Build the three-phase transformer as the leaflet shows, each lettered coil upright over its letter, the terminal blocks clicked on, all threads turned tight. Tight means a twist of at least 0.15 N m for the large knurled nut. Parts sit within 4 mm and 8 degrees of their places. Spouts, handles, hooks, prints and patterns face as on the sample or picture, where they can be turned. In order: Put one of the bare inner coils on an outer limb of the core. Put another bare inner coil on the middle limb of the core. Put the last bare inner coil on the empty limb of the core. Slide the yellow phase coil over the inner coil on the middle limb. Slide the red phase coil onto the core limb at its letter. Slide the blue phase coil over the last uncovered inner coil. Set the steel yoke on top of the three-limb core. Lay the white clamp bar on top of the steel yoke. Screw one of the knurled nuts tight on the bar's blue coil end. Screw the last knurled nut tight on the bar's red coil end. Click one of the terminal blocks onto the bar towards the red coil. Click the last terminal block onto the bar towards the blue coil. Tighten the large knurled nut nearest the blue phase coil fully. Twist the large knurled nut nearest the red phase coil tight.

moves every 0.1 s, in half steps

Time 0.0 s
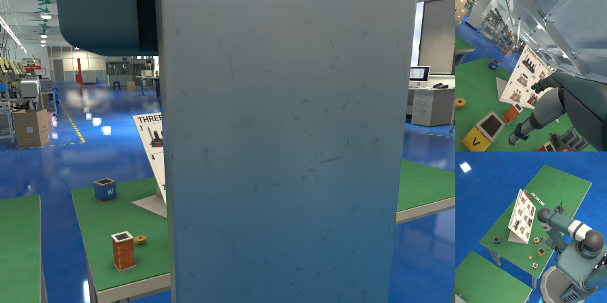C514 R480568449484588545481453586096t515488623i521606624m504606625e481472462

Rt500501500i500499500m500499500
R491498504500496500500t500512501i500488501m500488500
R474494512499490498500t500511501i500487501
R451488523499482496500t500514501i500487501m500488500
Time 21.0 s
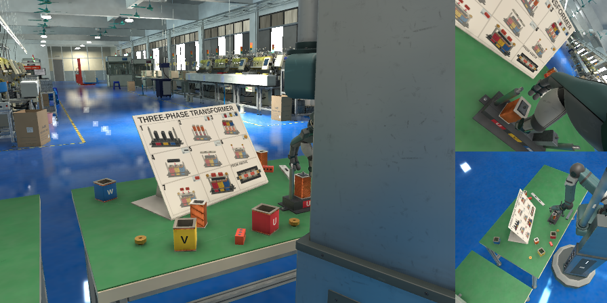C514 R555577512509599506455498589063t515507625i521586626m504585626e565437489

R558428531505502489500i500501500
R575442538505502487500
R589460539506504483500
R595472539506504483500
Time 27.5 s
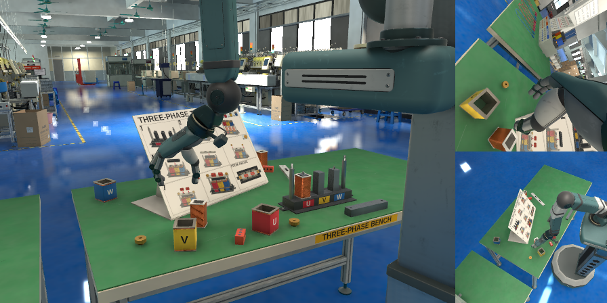C514 R469570462500595532400500500065t515507625i521587626m504586626e501431447

R541556583502524500500
R538552570500520500500
R530540551500514500500
R520526534500510500500
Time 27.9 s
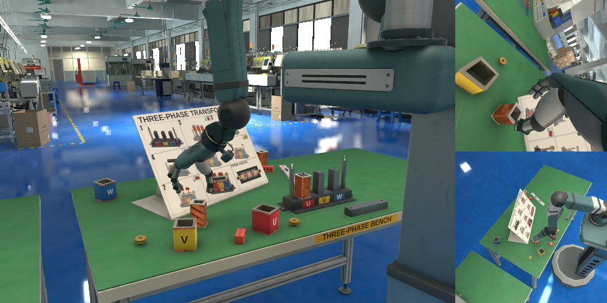C514 R477581476505595532401500515065t515507625i521587626m504586626e502441459

R510514517
hold
hold
hold
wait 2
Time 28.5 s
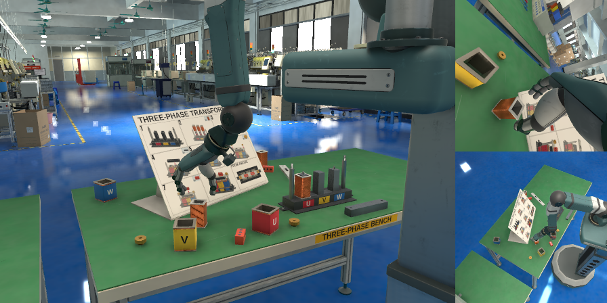C514 R478582478505595532401500517065t515507625i521587626m504586626e503443461

hold
R500512500t500504500i500496500m500495500
R500524500
R498536501t500504500m500495500
R498542501t500504500i500496500m500494500
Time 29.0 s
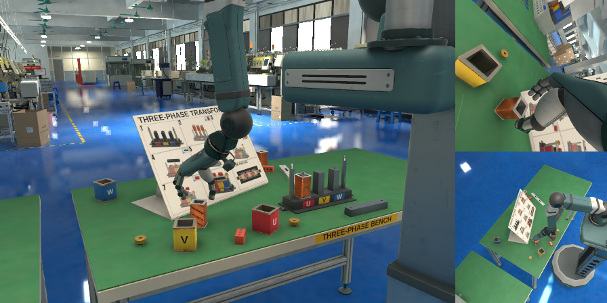C514 R478586478505595532401500517058t515510625i521583626m504582626e501447462

R500536500i500496500m500494500
R500526500t500504500i500496500m500494500
R500512500t500504500i500495500m500494500
Rt500504500i500495500m500494500
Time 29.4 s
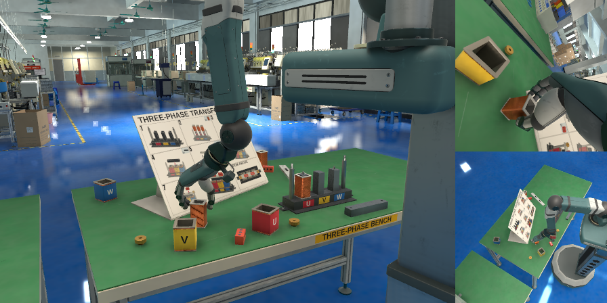C514 R477592478505595532401500517049t516514625i521579626m504575626e500453463

Rt499504500i500494500m500494500
Rt499504500i500494500m500494500
Rt500505500i500494500m500497500
Rt500500499i500494500m500500499
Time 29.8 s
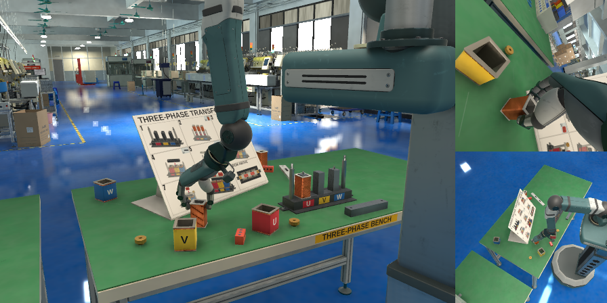C514 R478592478505595532401500517039t515517625i521572626m504569626e500453463

Ri500494500
Rt500506499i500497499m500496499
Rt501515498i500494498m500494499
R500500500t502523496i500490497m500492498
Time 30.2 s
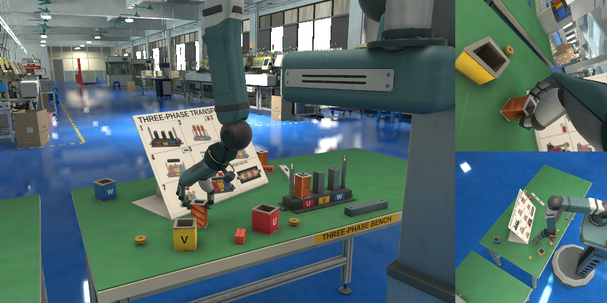C514 R478592478505595532401500517036t515518624i521568625m504568625e500453463

R500498500t501523495i500488496
R501484502i500487496m501492497
R506464508500502500500
R521442524500508500500m501491497
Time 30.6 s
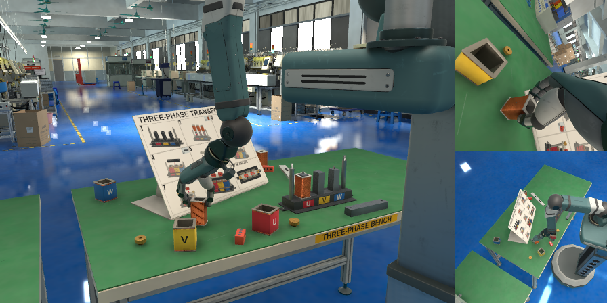C514 R478591479506595532401500517034t516519624i521568625m504568625e501450463

R537428542500514500500
R551424558500520500500
R562426565500522500500
R570430565500524498500
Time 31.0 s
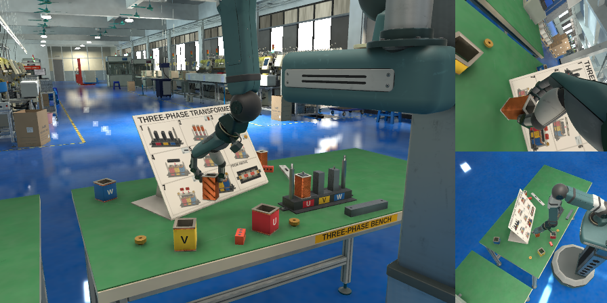C514 R487575489509595531404500529034t516519624i522568625m505568625e511436467

R574432564500524498500
R579434563502524500500
R584438561502526500500
R588444558500528498500
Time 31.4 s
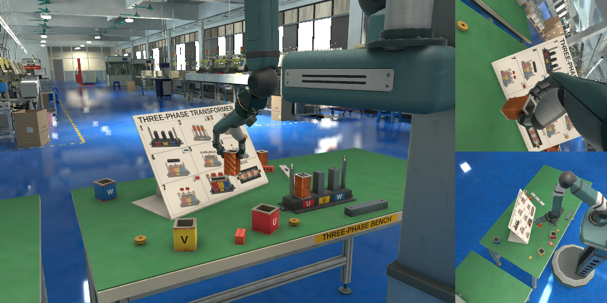C514 R503561501515594530411499546034t516519624i522568625m505568625e526423471

R595448557500528498500
R600454554500528498500
R605462549500530498500
R609470542500530498500
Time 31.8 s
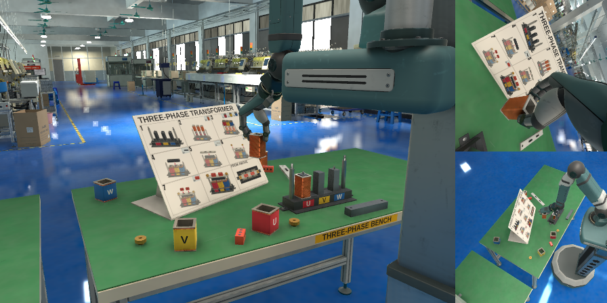C514 R519553510520594526420500560034t516519624i522568625m505568625e541414473

R612478537500530498500
R616488532500532498500
R619498526500532498500
R619510520502532499500
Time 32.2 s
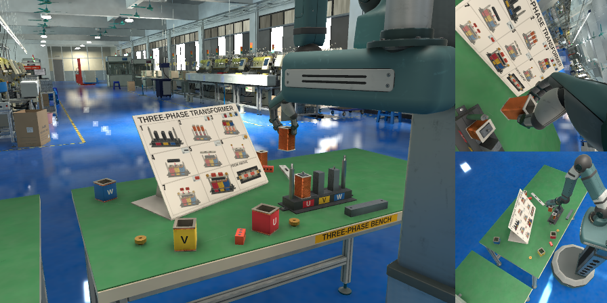C514 R544549517526594520437501578034t516519624i522568625m505568625e555411475

R614524513502530499500
R597544506500526498500
R576556503500520498500t502521496i499488497
R546554499500512498500
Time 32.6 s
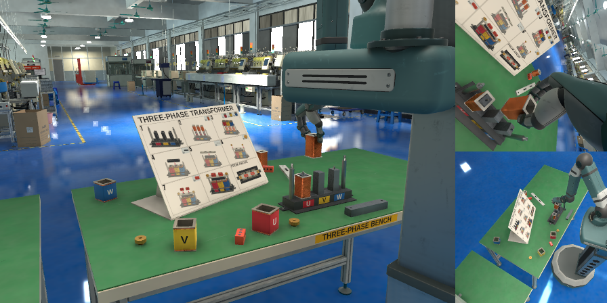C514 R562556518529594516451500587034t516519624i521568625m505568625e565418484

R521542499
R506522500
R502508500
hold
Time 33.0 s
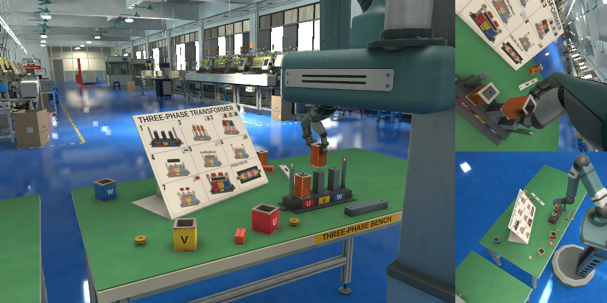C514 R566563518530594515454500589034t517519625i521568625m505568625e567424488

hold
hold
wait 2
R502508499498500500500
R502520499499498498500
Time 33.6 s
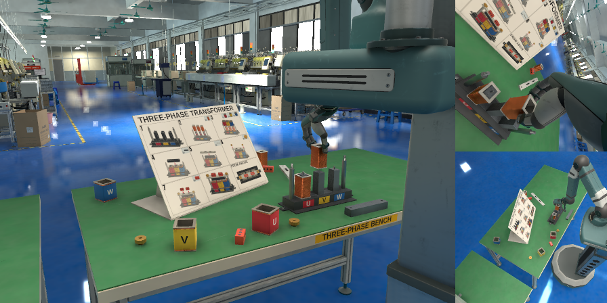C514 R567564518531594515454501589034t517519625i521568625m505568625e567424488

R502524499
R502522500
R500524500
R500530500t500521495
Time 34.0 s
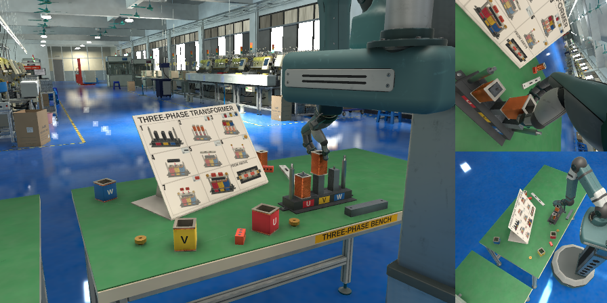C514 R567570518531594515454501589034t517519625i521568625m505568625e567430492

R500540500
R500552500
R500556498
R500552500
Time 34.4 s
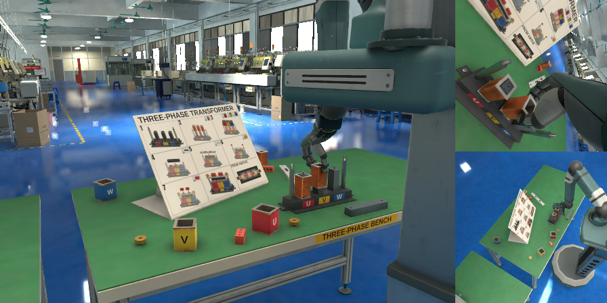C514 R567579518531594515454501589034t516519625i521569625m505568625e567440497

R500536500
R500522500
R500508498
hold
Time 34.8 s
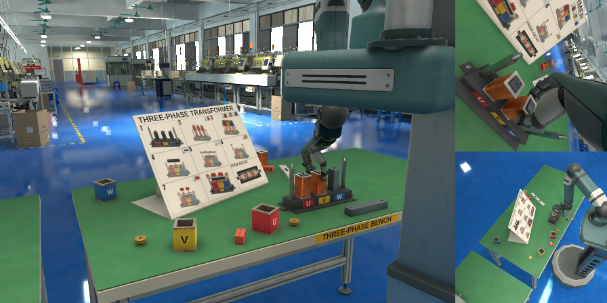C514 R567585518531594515454501589034t516519625i521569625m505568625e567446499

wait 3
Rt500511498i500494498m500495498
R500498500t501500500i500499500m500499500
R500496500t500498500i500502500m500502500
R500492500t500496500i500504500m500504500
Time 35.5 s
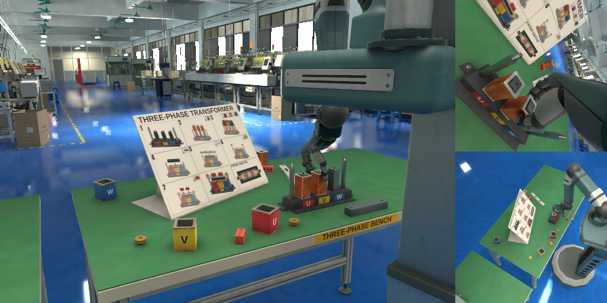C514 R567584518531594515454501589038t517517625i521570626m505569626e567446499

R500476498t499491500i500512500m500513500
R501460502500502502500t499486500i500517500m500517500
R502446515506510508500t499492500i500513500m500513500
R505440528515518514500i500506500
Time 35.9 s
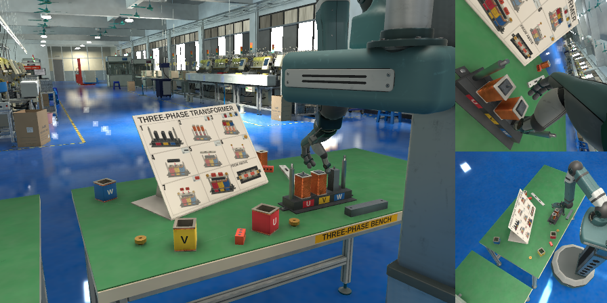C514 R567577519530594516456499590065t515506625i521585626m504585626e567439496

R507448537520524519500t500501500
R508462541521526522500
R508474541523526524500
R510478542523524524500
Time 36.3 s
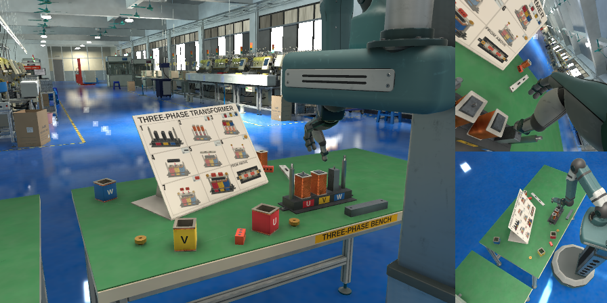C514 R568569527520595524471483594065t515507625i521586626m504587626e569435494

R512480542518526527500
R513482547513526528500
R514484551507526531500
R516488551500526531500
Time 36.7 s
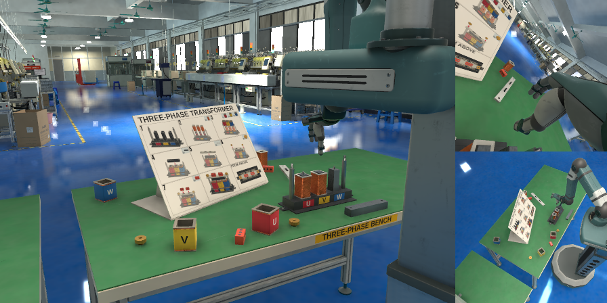C514 R570565537505595532497468595065t515507625i521586626m504587626e572436495

R517490554495526530500
R519490554493526529500
R519492554491526529500
R520494552487526528500
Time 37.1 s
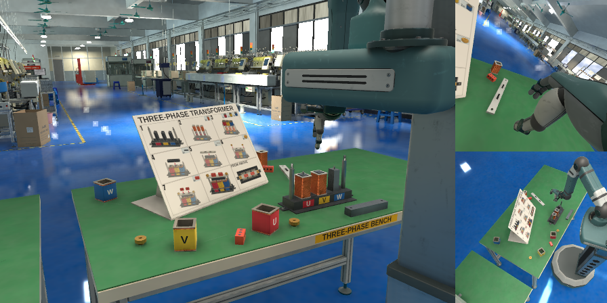C514 R573563548490596528521474594065t515507625i521586626m504587626e575433493

R522496551485526527500
R523496549483526527500
R523496547483526525500
R522496545482524522500
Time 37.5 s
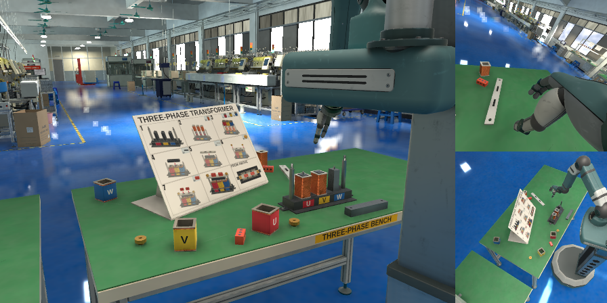C514 R576562558477595520542491591065t515507625i521586626m504587626e577432493

R518498534485520517500
R513500522491514510500
R508500510497506505500
hold
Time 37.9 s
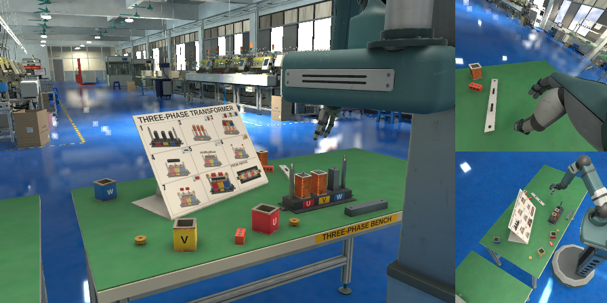C514 R579562563470594516551502586065t515507625i521586626m504587626e579433493

R502500500500500500500
hold
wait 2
B503500501
B513500503
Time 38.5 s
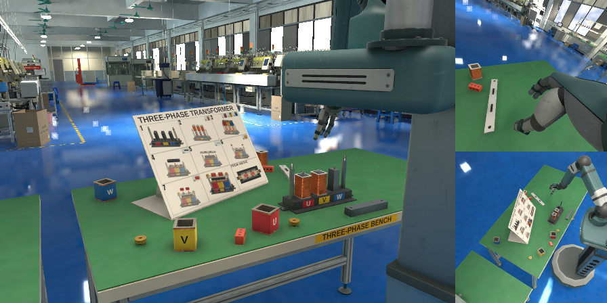C514 R579562563470594516551502586065t515507625i521586626m504587626e578433493

B527500507
B542500510
B553501513
B561501516
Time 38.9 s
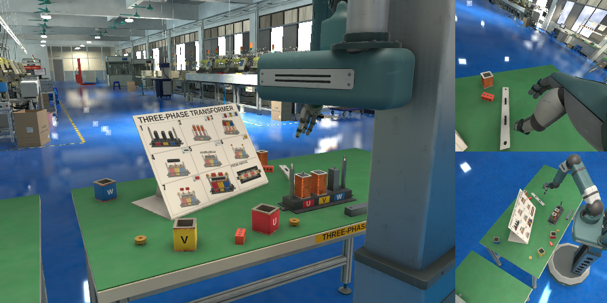C514 R562562578470594515549502587065t515507625i521586626m504587626e567433505

B564501516
B565501515
B562501515
B555501513
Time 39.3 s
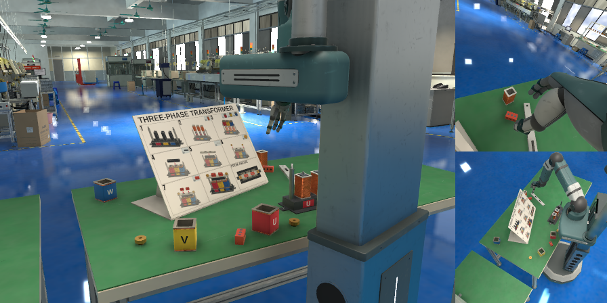C514 R539562597469594513545502589065t515507625i521586626m504587626e546433525

B544500510
B531500507
B517500505
hold
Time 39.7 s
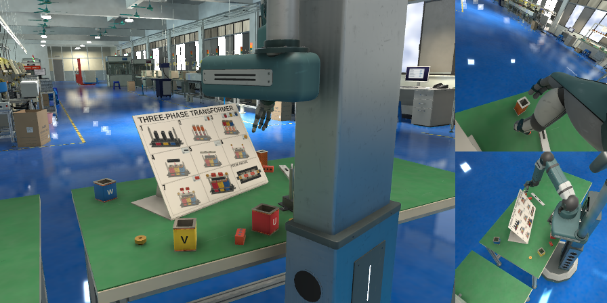C514 R528563606469594512543502590065t515507625i521586626m504587626e535433535

hold
hold
hold
hold
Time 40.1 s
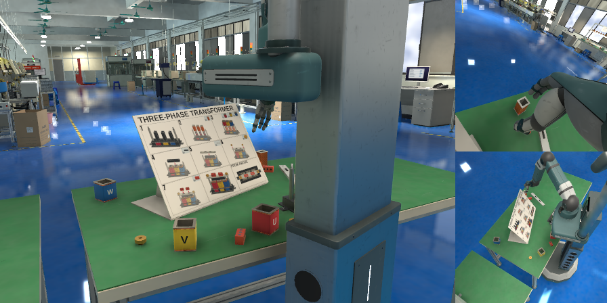C514 R528562605469594513543502590065t515507625i521586626m504587626e535433535

hold
hold
R504502509501506504500
R507506522500512508500
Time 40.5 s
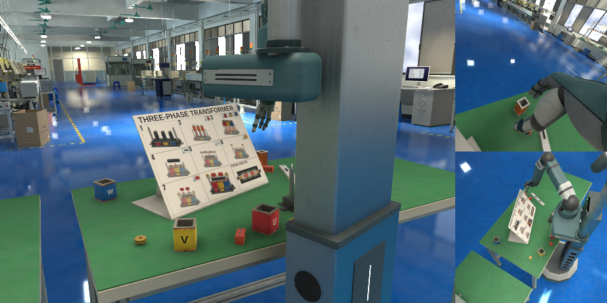C514 R529563606468594514545503589065t515507625i521586626m504587626e535433535

R513518536500520515500
R517530548501524519500
R520550552501528521500
R522562551501528519500
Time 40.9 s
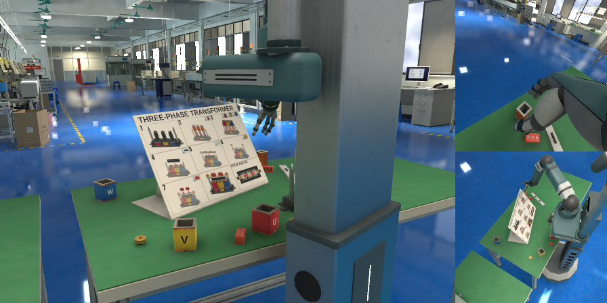C514 R531570616459589520559509580065t515507625i521586626m504587626e536442539

R520566542502524517500
R518560534501518513500
R512546524502514509500
R511532515500510506500
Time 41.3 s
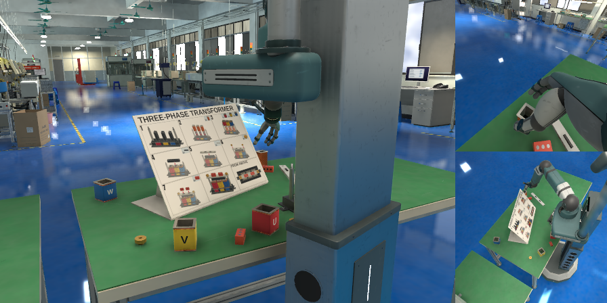C514 R534581623454585526567515572065t515507625i521586626m504587626e538456543

R507516506
hold
hold
hold
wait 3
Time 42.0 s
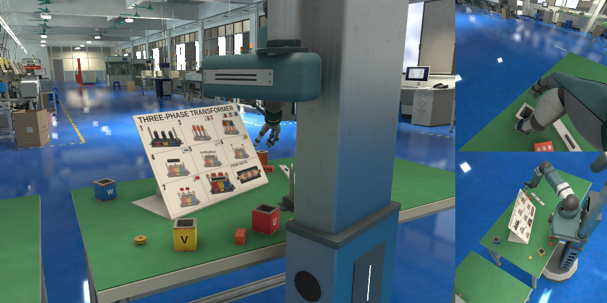C514 R535582623454585526568515572065t515507625i521586626m504587626e539458543

R502512500t500503500i500496500m500495500
R502524500
R502538499t500503500i500496500m500495500
R502540499502500500500t500503500i500495500m500495500
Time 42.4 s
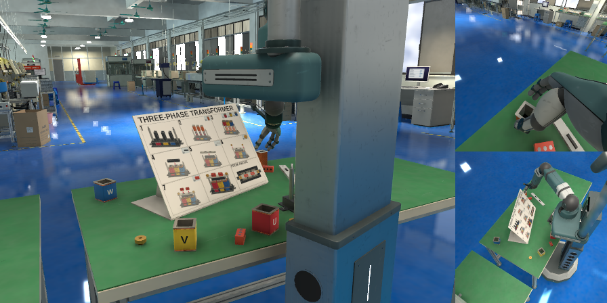C514 R535586623454585526568515572059t515509625i521583626m504582626e539462544

R502536499t500503500i500495500m500494500
R502524500t500503500i500495500m500494500
R502512500t500504500i500495500m500494500
Ri500494500m500494500
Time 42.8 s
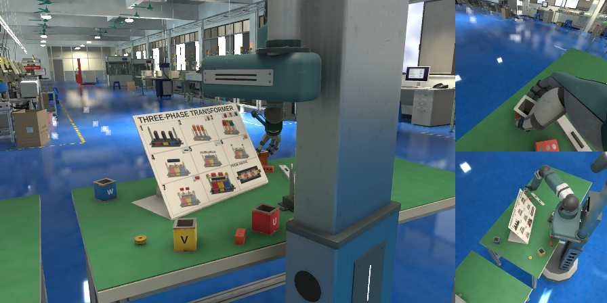C514 R535592623454585527568515571050t516512625i521578626m505576626e539468544

R500500500t500504500i500494500m500494500
R500500500500500500500t500504500i500494500m500494500
Rt500505500i500494500m500494500
Rt499501500i500494500m500494500
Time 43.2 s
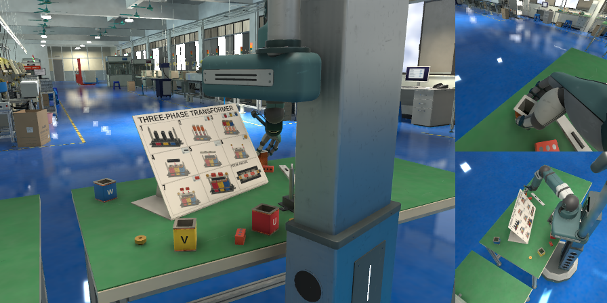C514 R535592623454585527568515571040t516515625i521571626m505569626e539468544

Rt500505499i500497499m500498499
Rt501514498i500494498m500497498
Rt502523496i499490497m500495497
Rt502522495i499488496m500494497
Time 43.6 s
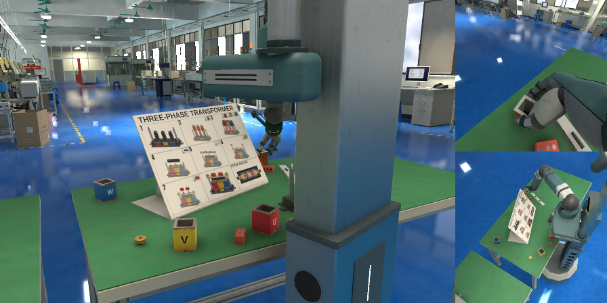C514 R535592623454585527568515571036t515517625i521569625m505568626e539468544

R500496500t502522495i499486496m500491497
R500482500
R500462500
R505434497
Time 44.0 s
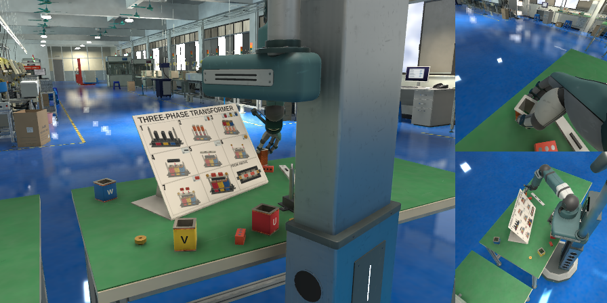C514 R535589623454585527568515571036t515518624i521569625m504568626e539465544

R510412492500502500500
R515396489
R518390488500504500500
R520388487500504500500
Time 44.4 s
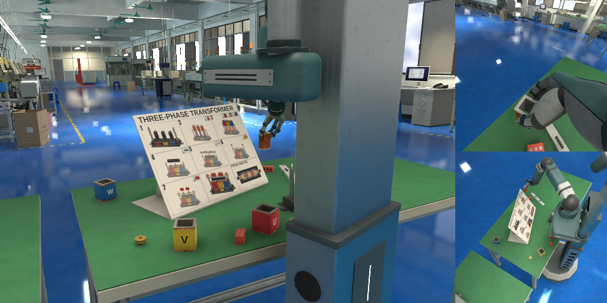C514 R538572622454585528569514571036t515518624i521569625m504568626e540446540

R520388487500504500500
R520388487500504500500
R520388487500504500500
R518398488500504500500
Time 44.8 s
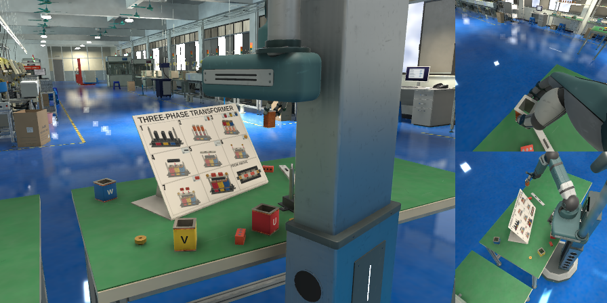C514 R543547619455584530572514568036t515518624i521569625m504568626e542427531

R515410489
R512432493500502500500
R507454496500502500500
R503478497
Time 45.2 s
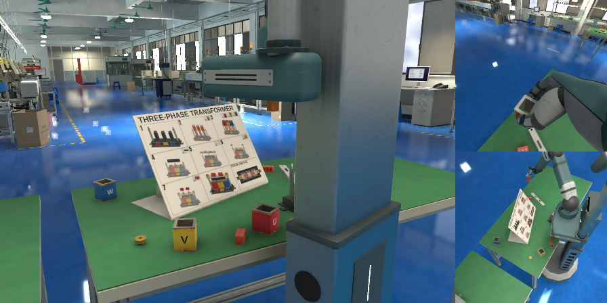C514 R545533617456584531573514567036t515518624i521569625m504568626e542417524

hold
hold
hold
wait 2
B498500502
